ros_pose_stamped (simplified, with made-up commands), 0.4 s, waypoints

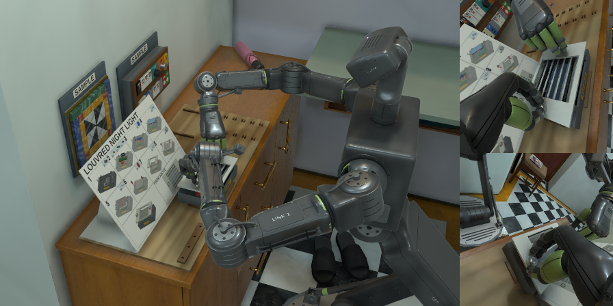R 496 -139 96, -3 4 -100, -51 86 5, 21, tips 15 28 125, 24 65 126, 6 64 126, -10 40 66, -22 39 59. L 503 24 100, 3 -4 -100, -63 77 -5, 6, tips 16 -38 122, 23 -57 124, 5 -61 125, -10 -40 61, -21 -39 55. Base. Camera 60 1225 1181, 22 -76 -61, -96 -29 2
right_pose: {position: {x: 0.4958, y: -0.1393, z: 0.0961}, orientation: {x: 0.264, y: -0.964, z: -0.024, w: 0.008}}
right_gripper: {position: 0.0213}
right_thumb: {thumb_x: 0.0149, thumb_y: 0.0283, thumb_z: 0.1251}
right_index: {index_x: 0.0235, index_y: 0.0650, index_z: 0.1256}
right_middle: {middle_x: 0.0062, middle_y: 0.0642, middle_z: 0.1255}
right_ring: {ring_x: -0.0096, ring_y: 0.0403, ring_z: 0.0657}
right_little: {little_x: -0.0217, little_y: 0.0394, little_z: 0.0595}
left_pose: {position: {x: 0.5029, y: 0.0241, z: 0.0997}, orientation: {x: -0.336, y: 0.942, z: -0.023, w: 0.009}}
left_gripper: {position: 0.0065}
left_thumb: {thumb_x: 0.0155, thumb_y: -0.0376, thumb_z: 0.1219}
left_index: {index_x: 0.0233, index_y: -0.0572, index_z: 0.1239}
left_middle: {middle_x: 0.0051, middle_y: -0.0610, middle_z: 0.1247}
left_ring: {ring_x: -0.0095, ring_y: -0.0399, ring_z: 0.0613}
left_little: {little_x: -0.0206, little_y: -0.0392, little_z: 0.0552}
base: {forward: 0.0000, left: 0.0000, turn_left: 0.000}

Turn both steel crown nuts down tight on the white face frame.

right_pose: {position: {x: 0.4966, y: -0.1395, z: 0.0940}, orientation: {x: 0.298, y: -0.954, z: -0.019, w: 0.008}}
right_gripper: {position: 0.0005}
right_thumb: {thumb_x: 0.0170, thumb_y: 0.0509, thumb_z: 0.1171}
right_index: {index_x: 0.0225, index_y: 0.0547, index_z: 0.1226}
right_middle: {middle_x: 0.0062, middle_y: 0.0548, middle_z: 0.1216}
right_ring: {ring_x: -0.0096, ring_y: 0.0403, ring_z: 0.0627}
right_little: {little_x: -0.0207, little_y: 0.0394, little_z: 0.0565}
left_pose: {position: {x: 0.5040, y: 0.0242, z: 0.0959}, orientation: {x: -0.330, y: 0.944, z: -0.022, w: 0.008}}
left_gripper: {position: 0.0000}
left_thumb: {thumb_x: 0.0176, thumb_y: -0.0516, thumb_z: 0.1164}
left_index: {index_x: 0.0219, index_y: -0.0518, index_z: 0.1217}
left_middle: {middle_x: 0.0056, middle_y: -0.0535, middle_z: 0.1207}
left_ring: {ring_x: -0.0095, ring_y: -0.0403, ring_z: 0.0580}
left_little: {little_x: -0.0208, little_y: -0.0397, little_z: 0.0526}
base: {forward: 0.0002, left: 0.0000, turn_left: 0.000}
